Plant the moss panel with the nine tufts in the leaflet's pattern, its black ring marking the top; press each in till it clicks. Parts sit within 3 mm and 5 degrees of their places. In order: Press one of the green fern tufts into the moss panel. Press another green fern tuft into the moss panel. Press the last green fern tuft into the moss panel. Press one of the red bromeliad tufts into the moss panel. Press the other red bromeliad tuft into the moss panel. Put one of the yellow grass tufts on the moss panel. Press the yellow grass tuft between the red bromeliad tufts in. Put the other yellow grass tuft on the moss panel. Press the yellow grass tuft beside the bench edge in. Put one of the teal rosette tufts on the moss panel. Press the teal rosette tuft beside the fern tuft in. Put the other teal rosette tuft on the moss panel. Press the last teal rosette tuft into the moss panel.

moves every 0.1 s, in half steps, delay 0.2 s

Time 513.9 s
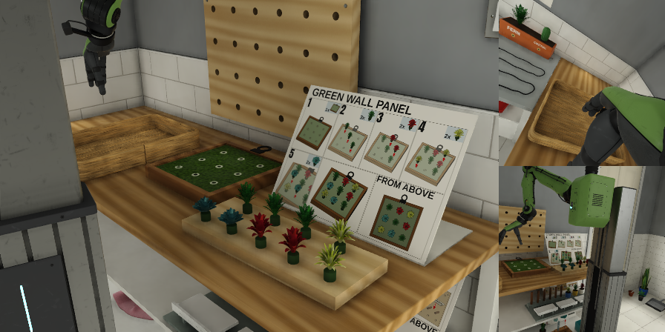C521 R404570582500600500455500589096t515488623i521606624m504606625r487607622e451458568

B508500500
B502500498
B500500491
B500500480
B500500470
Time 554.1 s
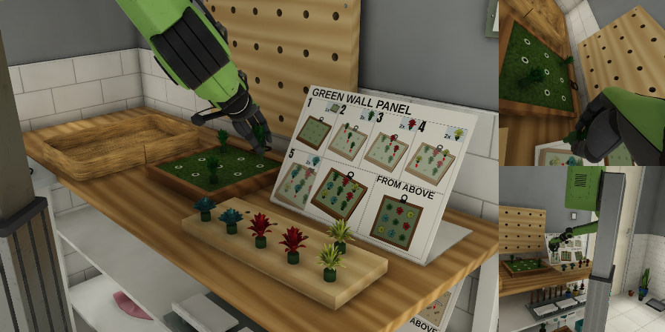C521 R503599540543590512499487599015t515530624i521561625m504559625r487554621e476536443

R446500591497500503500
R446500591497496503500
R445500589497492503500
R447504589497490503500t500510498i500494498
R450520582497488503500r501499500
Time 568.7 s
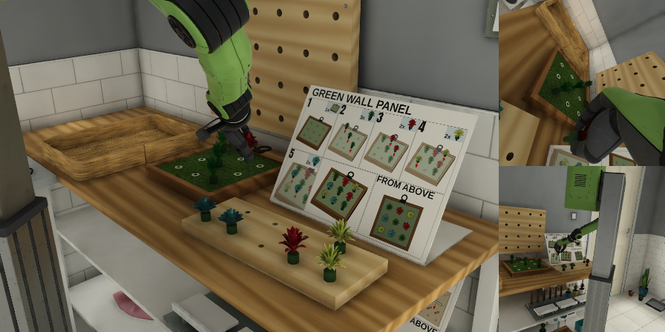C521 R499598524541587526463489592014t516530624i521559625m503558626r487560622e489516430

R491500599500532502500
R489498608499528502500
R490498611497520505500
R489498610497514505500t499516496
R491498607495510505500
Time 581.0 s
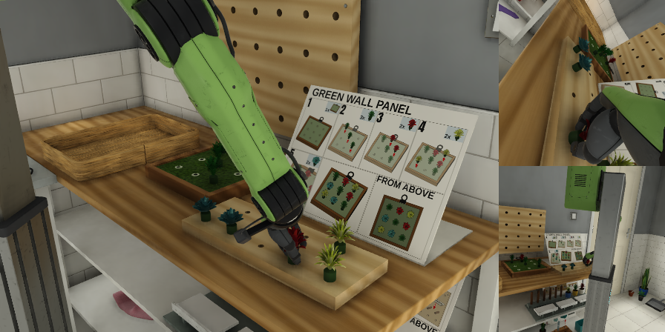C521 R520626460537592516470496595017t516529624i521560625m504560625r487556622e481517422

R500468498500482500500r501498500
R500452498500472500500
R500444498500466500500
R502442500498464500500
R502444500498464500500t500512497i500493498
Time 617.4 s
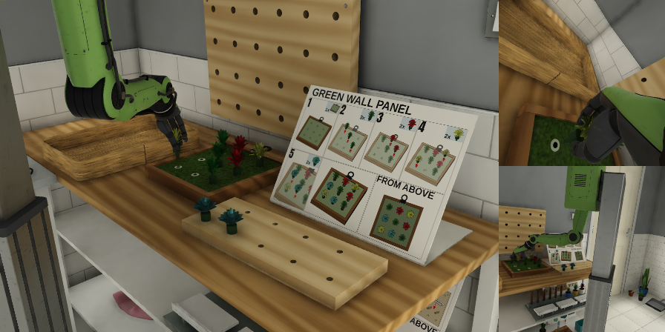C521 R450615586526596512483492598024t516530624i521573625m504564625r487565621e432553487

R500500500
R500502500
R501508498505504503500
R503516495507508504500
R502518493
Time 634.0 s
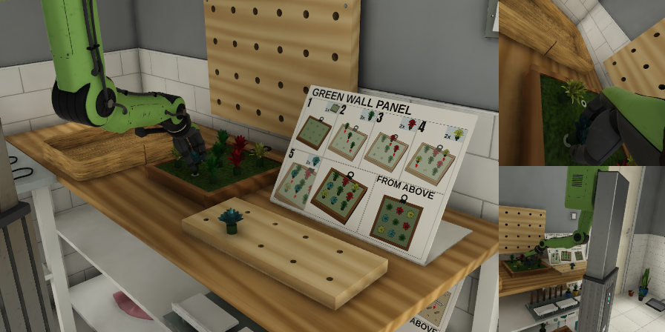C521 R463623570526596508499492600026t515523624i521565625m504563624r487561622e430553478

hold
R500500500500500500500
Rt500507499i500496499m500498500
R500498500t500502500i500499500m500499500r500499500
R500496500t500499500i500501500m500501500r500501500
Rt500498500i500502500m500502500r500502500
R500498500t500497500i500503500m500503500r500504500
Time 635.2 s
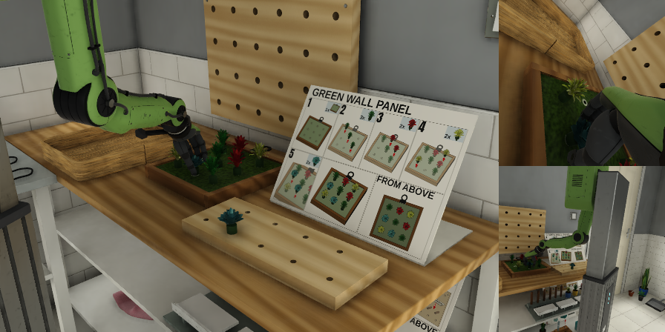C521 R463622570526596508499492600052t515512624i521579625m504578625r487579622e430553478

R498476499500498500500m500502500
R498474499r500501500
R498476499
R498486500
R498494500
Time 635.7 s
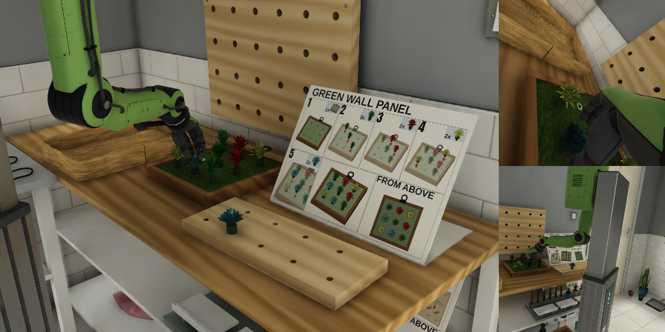C521 R463616570526596509498492600060t515509624i521583625m504584625r488584621e428553476

hold
R500500500
Rt500505500i500495500m500496500r500496500
R500502500t500506500m500495500r500495500
R500504502i500495500m500495500r500495500
R500504502t500504500i500495500m500495500r500495500
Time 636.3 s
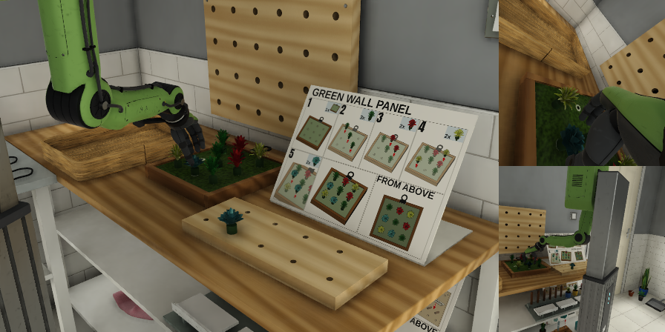C521 R462615570526596509498491600055t515512624i521581625m504582625r488582621e427553476

Rt500504500i500495500m500495500r500495500
R500502500t500504500i500496500m500495500r500495500
Rt500504500i500496500m500495500r500495500
R500502500t500504500i500496500m500495500r500495500
Rt500504500i500496500m500496500r500495500
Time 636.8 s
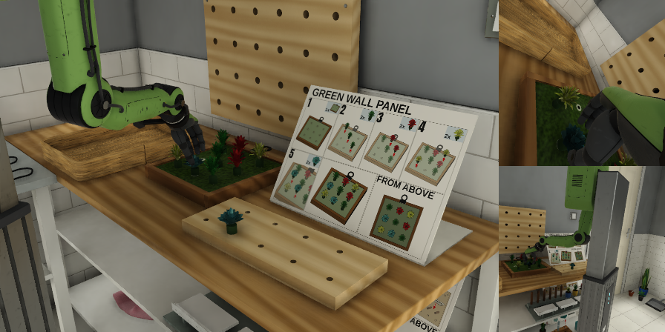C521 R462616570526596509498492600041t515518624i521574625m504574625r488575621e428553476

Rt500504500i500496500m500496500r500496500
R500502500t500499500i500496500m500496500r500496500
R500510498i500499500m500496500r500496500
R499520494i500501500m500496500r500496500
R498530490t500502500i500499500m500501500r500496500
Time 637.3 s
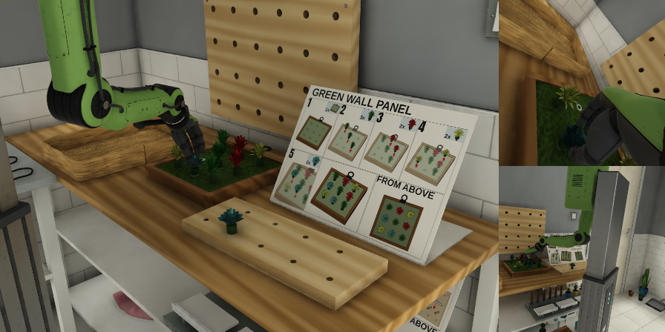C521 R463616570526596509498491600033t515521624i521569625m504567625r488567621e428553476

R495538487t501509499i500496500m500499500
R495538487i500495499m501498499
R496534491
R499520494
R501506498
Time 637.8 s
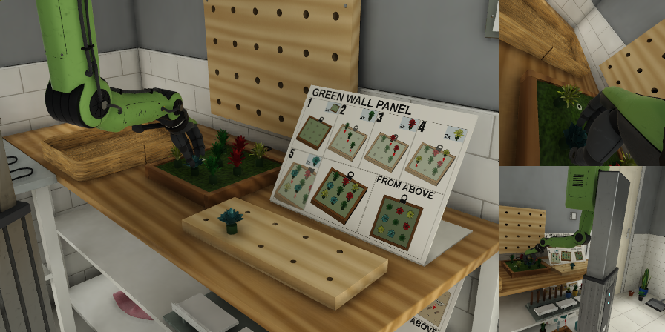C521 R462617570527596511499489599034t514521624i521571626m503569625r488563621e428553476

R500496502
R501490504t500506499
R500490502m500497500
Rt499506499m500498500r500499500
R499500502
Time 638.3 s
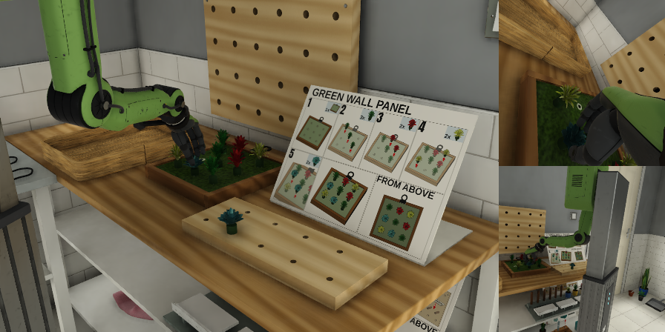C521 R463616570526596508499492600027t515525624i521567625m504566624r488563621e428553476

Rt500503500i500498500m500498500
Rm500499500r500499500
R500496500t500501500i500499500m500501500r500500501
R500490500t500499500i500501500m500502500r500501500
R500476500t500497500i500503500m500503500r500503500
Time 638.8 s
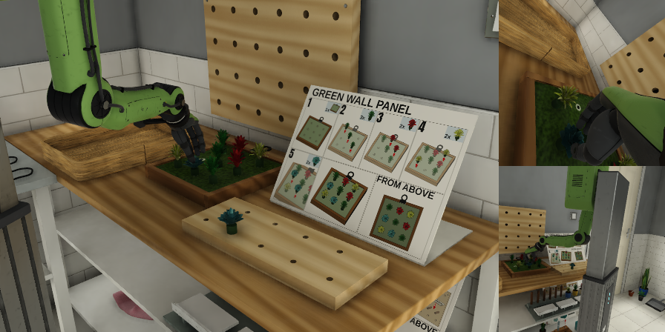C521 R463615570526596509498492600023t515527624i521565625m504564625r488562621e428553476

R501460494t500490500i500510500m500511500r500510500
R510450471502504500500t500482501i500518501m500518501r500517500
R518450446502510500500t500479501i500521501m500520501r500522501
R528468421502514500500i500515500m500515500r500516500
R535490407504516499500r500512499
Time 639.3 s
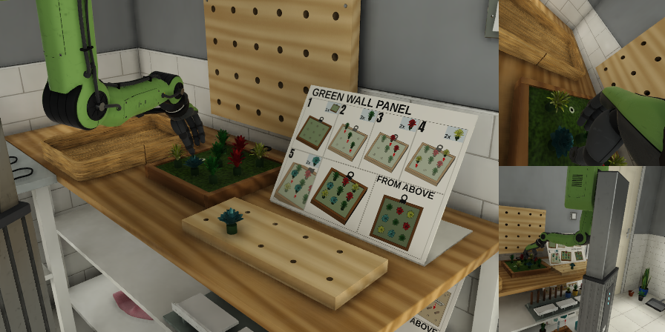C521 R464606566526596509500491600050t514514624i521579626m504579625r488575622e426554469

R536500401504516499500r500506499
R536500401502516500500t501499500i500501500
R538500400502514500500m500501500
R538502402501510498500
R538502400500506498500
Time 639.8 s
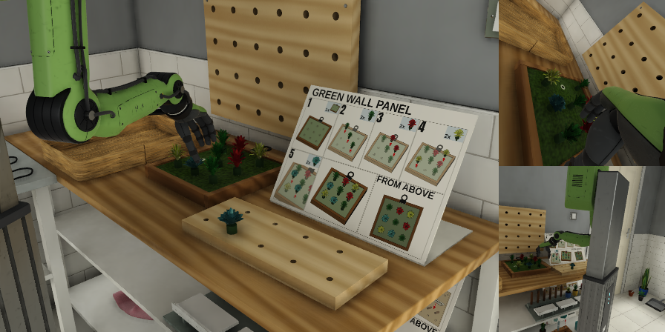C521 R473603541528596508515488598073t515503625i521590625m504590625r488591621e432551443

R538500400500504498500
R536500403500500498500
R536500403498496499500
R537500405498490499500
R538502409496486499500
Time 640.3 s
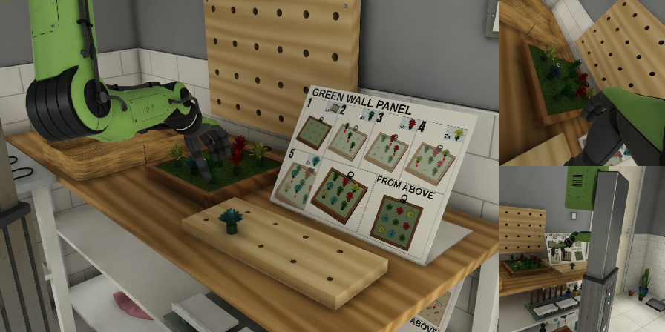C521 R482603514530595507518487597074t515503625i521591625m504591625r488591621e448537417

R532506418496484501500
R525512432496484501500
R516520455498490500500
R508524473
R504518489
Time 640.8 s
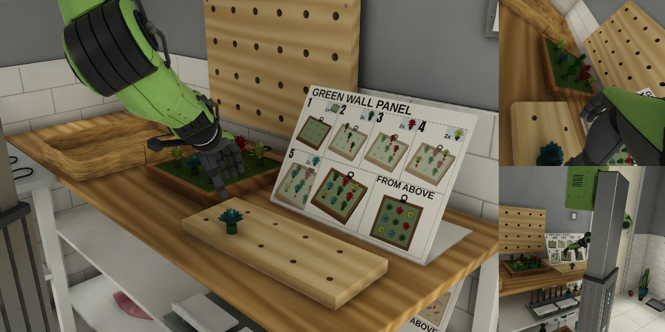C521 R490605492528596508505490599074t515503625i521591625m504591625r488591621e466519404

hold
hold
hold
R500524500500508500500t500503500i500495500m500495500r500495500
R500550502500514500500
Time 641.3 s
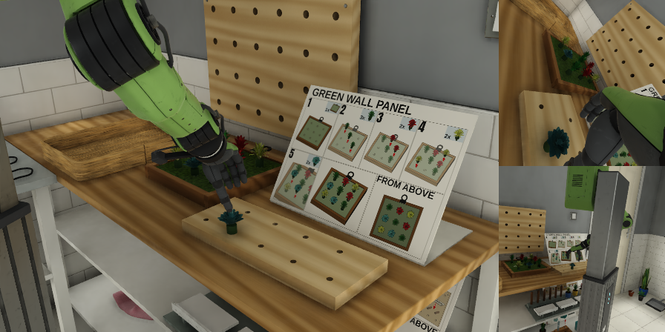C521 R491608490528595508505490599074t515503625i521591625m504591625r488591621e465520405

R497562503500514500500t500504500i500495500m500495500r500495500
R497562503500512500500t500503500i500495500m500495500r500495500
R499550502498508500500t500503500i500495500m500495500r500495500
R500534502498506500500t500503500i500495500m500495500r500495500
R500518500500502500500t500504500i500495500m500495500r500495500
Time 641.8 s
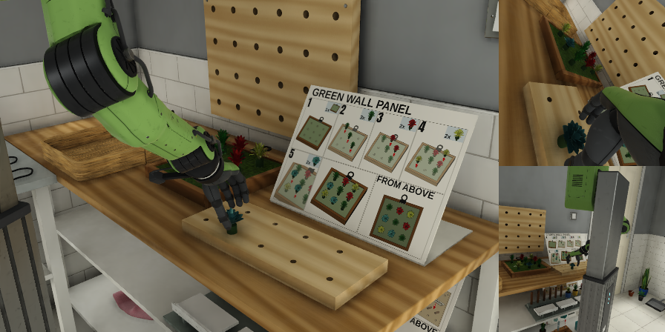C521 R491621490529596505516490598062t515507625i521583625m504584625r488584621e453532411

R500506500i500495500m500495500r500495500
Rt500504500i500495500m500495500r500495500
Rt500504500i500495500m500495500r500495500
Rt500504500i500495500m500495500r500495500
Rt500505500i500495500m500495500r500495500
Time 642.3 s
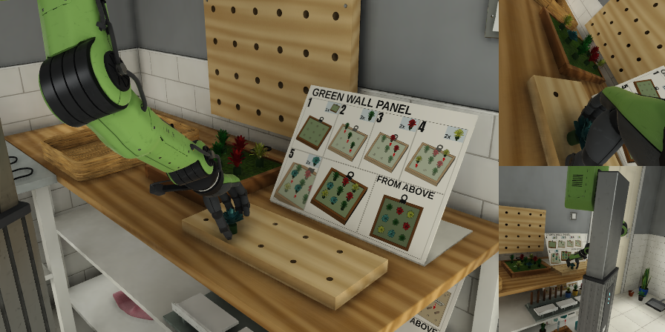C521 R491625490529595505517490598049t515512625i521576625m504576625r488576622e452533413

Rt500505500i500495500m500495500r500495500
Rt500505500i500495500m500495500r500495500
Rt500505500i500495500m500495500r500495500
Rt500506500i500495500m500495500r500495500
Rt500501500i501500500m500495500r500495500
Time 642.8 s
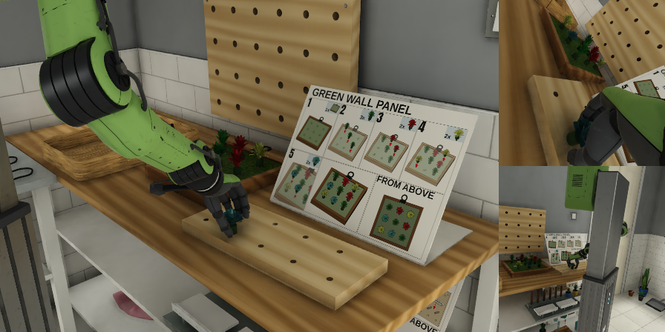C521 R491625490529595505517490598035t515519625i521568625m504568625r488568622e452533413

Ri500501500m500495500r500495500
Rm500498500r500495500
Rt500510498i499494499m500500499
Rt500516497i500491498m500499499r500498500
Rt500516497m500497499
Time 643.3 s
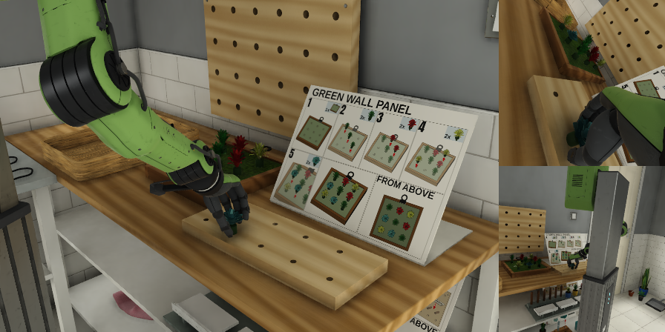C521 R491625490529595505517490598032t516519625i521568626m504563626r487562622e452533413

Rt500512498m500496499r500498499
Rr500497499
hold
hold
R500474500500496500500
R500444500500492500500
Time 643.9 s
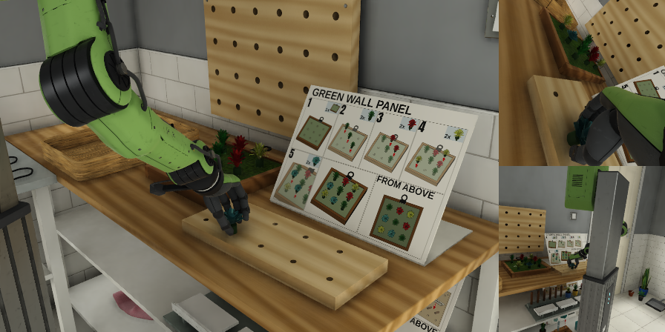C521 R491625490529595505517490598027t515523624i522566625m504564625r487561622e452533413

R498420500499482496500
R496408507499474494500t501512498i499492498m500496498
R489412531501480496500
R483428558503492495500t501514497
R478454579505508497500t501512498
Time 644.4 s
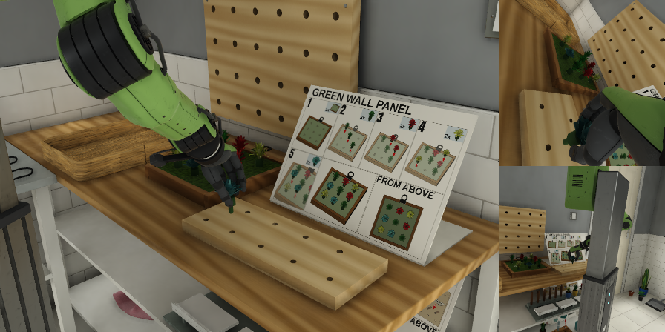C521 R490604493531595509502490599026t515523624i521565625m504563624r487561622e465520405

R473480595508520498500t501511498i500493498m500497499
R473494603506522501500
R474498605504516501500
R476500605502510501500i499493499
R475500603501504504500
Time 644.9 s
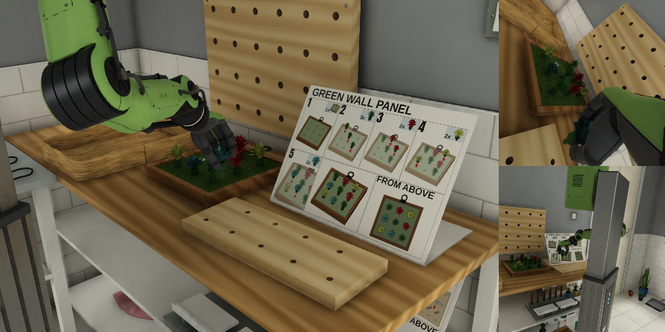C521 R484598515534594509514485598026t515524624i521565625m504563624r487561622e452536415

R475500601499500504500t501513498i499492499m500496499
R473500603499496502500t501515497i499490498
R474498605499492502500i500489497m500495499
R474498605499490502500
R473500603499488502500t501515497
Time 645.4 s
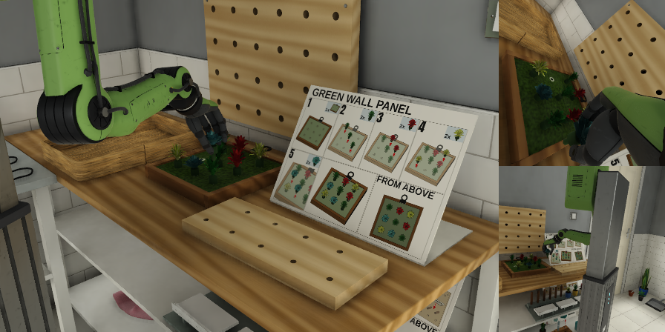C521 R478598543531595509515486598026t515524624i521566625m504563625r487561622e436551444

R473500603499486502500
R473498603497486503500
R473498603497484503500
R473500603498484500500
R473504603498484500500
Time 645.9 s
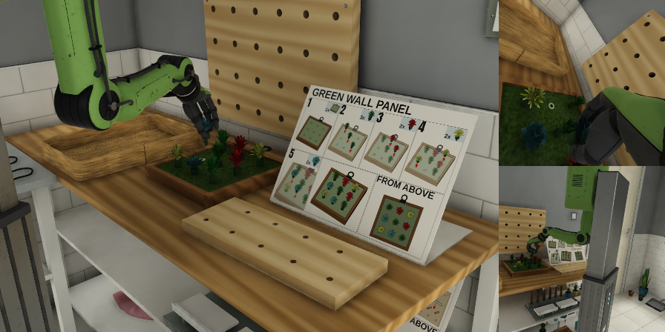C521 R471598574528596510501489599025t515524624i522564625m504563625r487561622e432553478

R473520595498484500500
R477538584498486499500i499492498r501497499
R484556555t500511498i499494499m500494498r501494498
R490562529500498500500
R494556508
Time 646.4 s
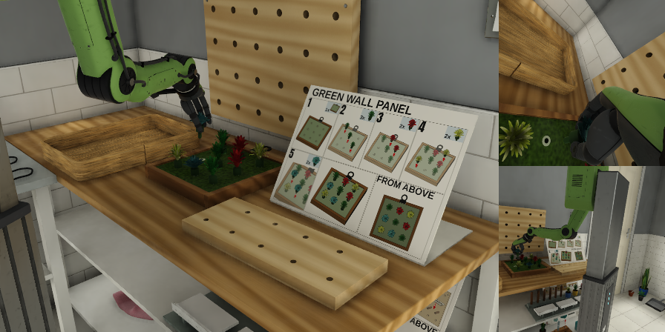C521 R466606598527596511489492599018t516528623i521561624m504561624r487560622e436547501

R498542500
R498522499
hold
hold
R500500500
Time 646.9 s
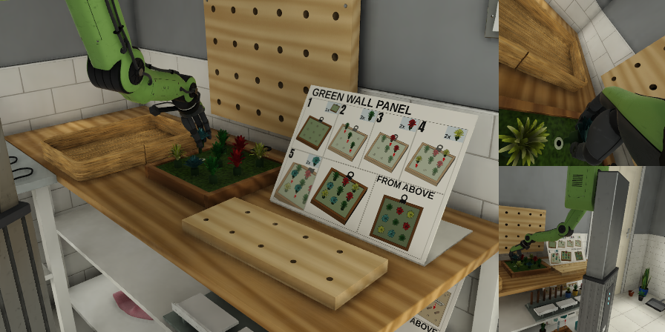C521 R465615599527596511489492599018t516527624i521561624m504560624r487559621e438545504

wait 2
R500502498501498498500
R500506498505496495500
R497508497506496492500
R497508497508496492500
R497508497506496492500
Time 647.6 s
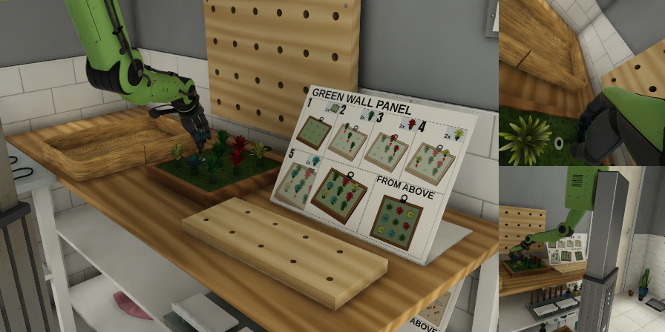C521 R465616599530594514487490599018t516527624i521561624m504560624r487559621e437545503

R497506497505496495500
R498506499503498497500
R498506500
R500506500500500500500
R500508500
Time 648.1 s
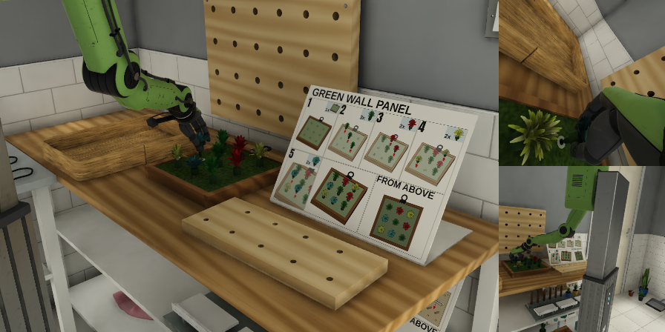C521 R465618598534592518484486598018t516527624i521561624m504560624r487559621e436546502

R500514500t499512497m500497499
R500518500
R500522500
R500524500
R500518498
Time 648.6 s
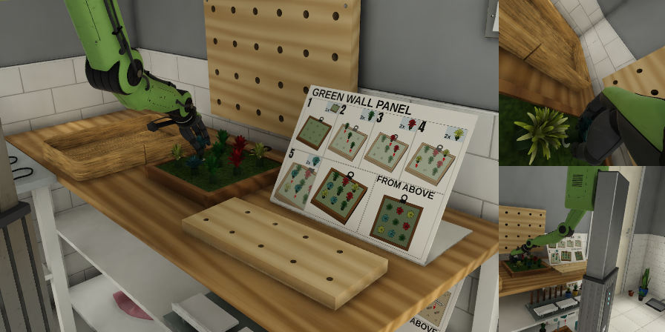C521 R465622598534592518484486598017t515528623i521561625m504560624r487558621e438545504

hold
hold
hold
R500498498t500506499i500497499m500498499r500498499
Rt500499500i500499500m500499500r500499500
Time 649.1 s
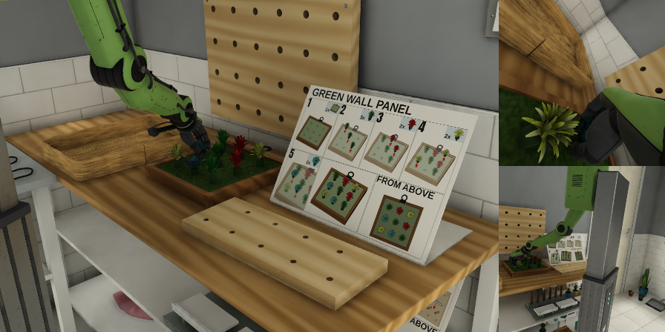C521 R465624599534592518484486598018t515528623i521561625m504560624r487558621e439544506

Rt500498500i500501500m500501500r500502500
R500496498t500498500i500503500m500503500r500503500
Rt499497500i500504500m500504500r500504500
R500496500t500492500i500511500m500512500r500509500
R500494500t500483501i500518501m500518501r500522500
R500494500t500486501i500517501m500517501
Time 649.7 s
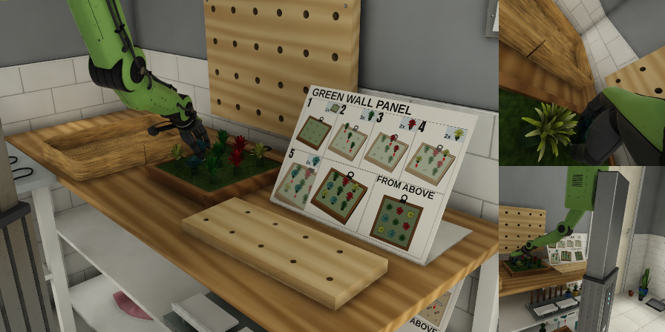C521 R465623598534592518484487598029t515523624i521567625m504566624r487564621e439544505

R500492500t500492500i500510500m500511500r501514500
R500488500
R500480502499500502500
R499476502497502505500i500501500
R498472500497502505500
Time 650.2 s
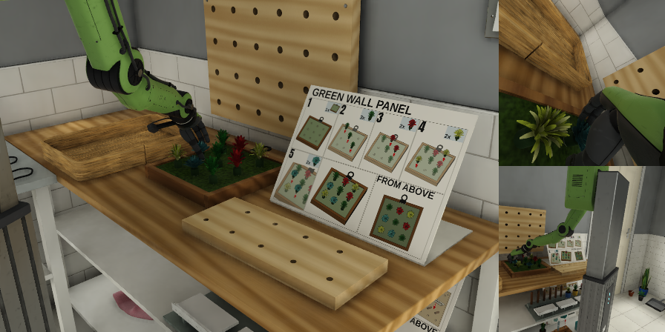C521 R465620598534592518484487598059t515510624i521583625m504584625r488585622e437545503

R500474498497502505500
R500482500
hold
hold
hold
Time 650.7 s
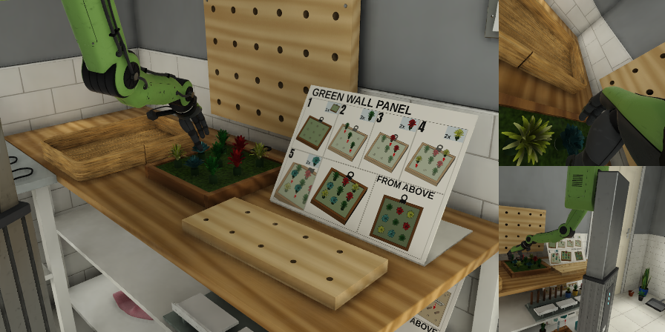C521 R464615598531594516486488598060t515510624i521584625m504584625r488585622e436546502

R500502500t500506501i500495500m500495501r500495500
R500504500
Ri500495500m500495500r500495500
R500502500t500504500i500495500m500494500r500495500
R500502500t500504500i500495500m500494500r500495500
R500502500i500495500m500495500r500495500
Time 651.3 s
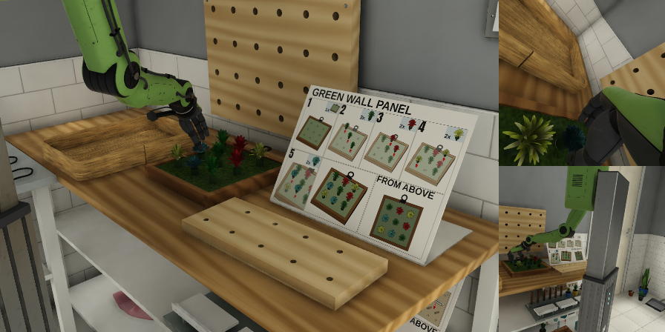C521 R464616598531594515486488598047t515516625i521578625m504578625r488579622e436546502

Rt500504500i500495500m500494500r500495500
Rt500505500i500495500m500494500r500495500
Rt500505500i500495500m500495500r500495500
R500502500t500505500i500495500m500494500r500495500
R500512498t500500499i500499500m500494500r500495500
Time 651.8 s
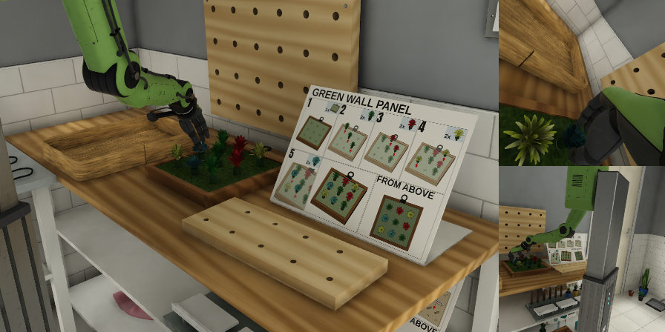C521 R464616598531594515486488598033t515521625i521570626m504568626r488570622e436546502

R499522494500502500500m500494500r500495500
R496532491t501510498i500495499m500499499r500494500
R495542487t501512499m501498499
R494540485
R495536489
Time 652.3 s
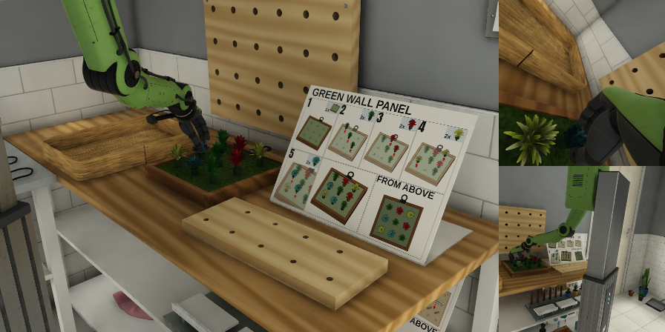C521 R464617598532593518487486598032t514521624i521569625m503567626r488563622e437546503

R497524497t502509499
R498508500
R499498502494498501500
R499492504
R499492504
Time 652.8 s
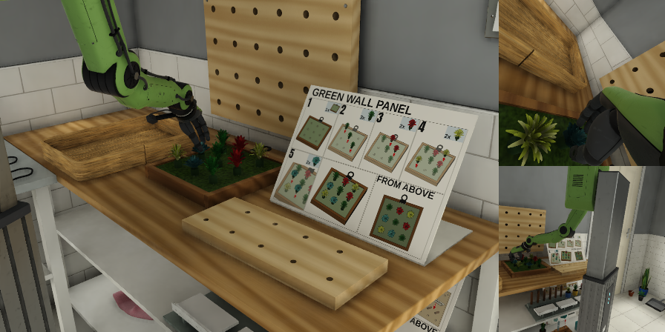C521 R464617598531594516487488598031t515523625i521570626m504567626r488561622e436546502

Rm500498499
Rt500508498i500496499m500498499r500499500
hold
R500500502t500505499i500498500m500499500
R500496502t500502500i500499500m500501500
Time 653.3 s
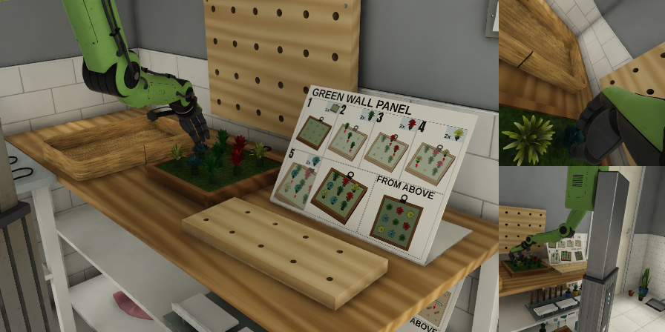C521 R464616598531594515486488598023t515527624i521566625m504563624r488561622e436546502

R499490502t500499500i500501500m500502500r500502500
R498472500t500497500i500503500m500504500r500503500
R499454496500498500500t500495500i500505500m500505500r500506500
R503436479497496497500t500488500i500513500m500514500r500518500
R510428456496494493500t500481500i500519500m500519501r500524500
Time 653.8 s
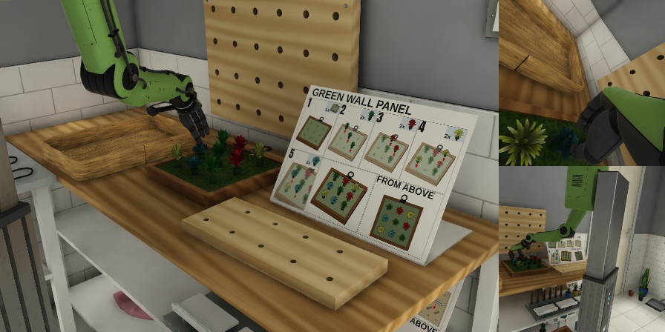C521 R464610598531594516486488598028t515525624i521568625m504566624r488564622e435547500

R515444426493494489500t500481500i500520500m500520501r500521500
R519466407491494488500t500487500m500514500r500514500
R519480409492498492500m500507500
R520486421495504495500
R518490438498508499500
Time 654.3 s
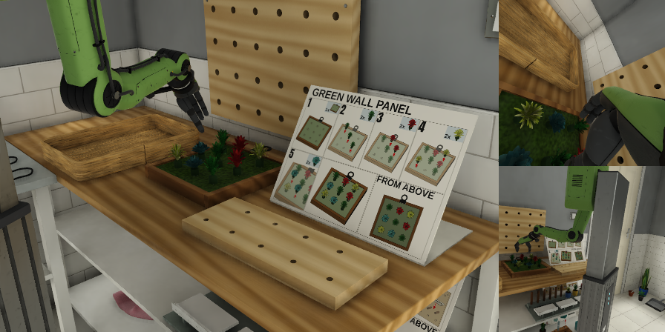C521 R468596579538592512481495598073t515503624i521591625m504590625r488591622e429552483

R512492454
R509496475500504500500
hold
hold
hold
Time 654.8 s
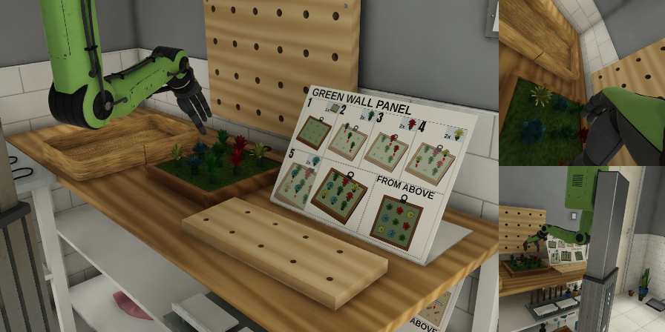C521 R470594569539592510485496599074t515502624i521591625m504591625r488592622e429554474

hold
hold
hold
hold
hold
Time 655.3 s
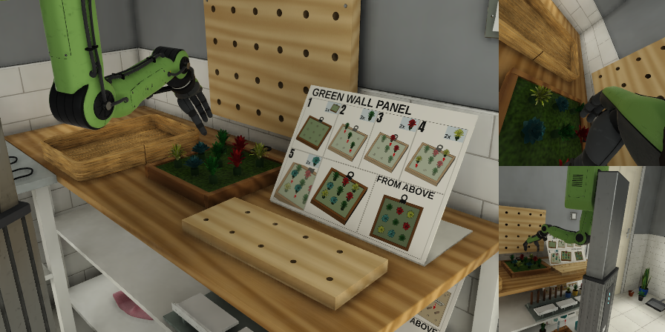C521 R470595569539592510485496599074t515502624i521591625m504591625r488592622e429554474

hold
hold
hold
